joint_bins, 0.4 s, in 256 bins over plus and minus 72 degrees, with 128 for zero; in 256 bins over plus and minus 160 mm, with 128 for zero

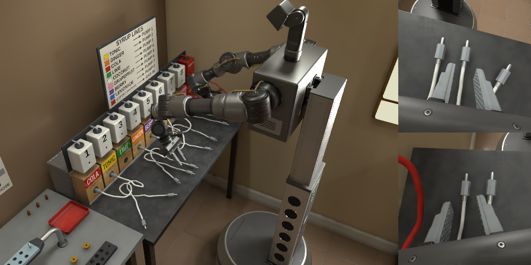R joints 73 -3 -147 32 -80 42 101, 496 -279 65, -49 -29 -82, -42 91 -7, 36. L joints 75 10 -126 55 -73 37 139, 443 209 65, -59 -5 -80, -9 100 0, 29. Torso joints 858. Camera -325 1288 1295, 41 -67 -62, -84 -53 1

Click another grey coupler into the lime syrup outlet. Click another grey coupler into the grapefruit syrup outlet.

129 140 143 150 133 108 140 85 123 134 135 141 132 117 137 67 128
